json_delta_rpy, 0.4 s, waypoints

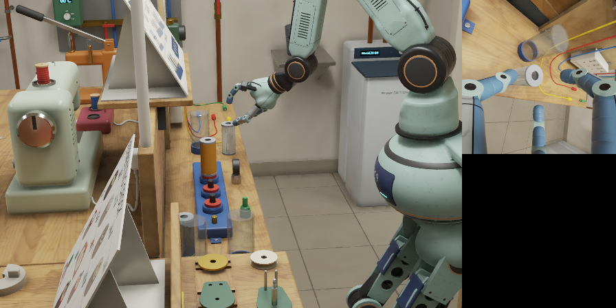R 411 -304 107, 63 -45 -63, -24 -89 39, 66, tips 0 -41 147, 35 20 147, -36 20 147. Base. Camera 603 1614 747, -8 -92 -37, -100 9 -2

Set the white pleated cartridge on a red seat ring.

{"arm": {"position": {"x": 33.3, "y": -23.0, "z": -39.3}, "rotation": {"roll": 0.0, "pitch": 0.0, "yaw": 0.5}, "thumb": {"thumb_x": 0.0, "thumb_y": -0.2, "thumb_z": 0.0}, "index": {"index_x": -0.2, "index_y": 0.6, "index_z": 0.0}, "middle": {"middle_x": -0.3, "middle_y": 0.0, "middle_z": 0.0}}, "base": {"forward": -0.1, "left": 0.1, "turn_left": 0.0}}
